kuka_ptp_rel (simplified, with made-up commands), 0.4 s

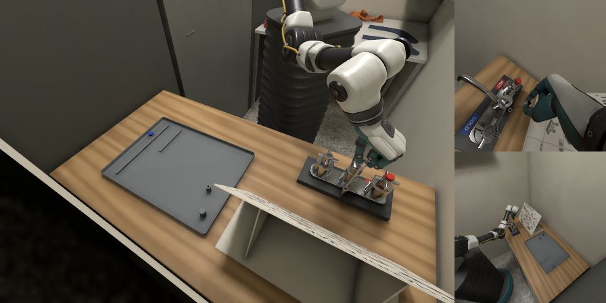R joints 50 15 63 36 -86 -41, 638 -292 178, 0 0 -100, 79 62 0, 3, tips 15 34 124, 16 58 125, 7 45 63, -10 43 56, -22 41 51. Torso joints 448. Base. Camera 809 -699 589, -62 20 -76, 35 93 -4

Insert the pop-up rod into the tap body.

PTP_REL {A1 -0.18, A2 -0.09, A3 -0.55, A4 -0.03, A5 0.64, A6 -0.36}
GRIP(0.0)
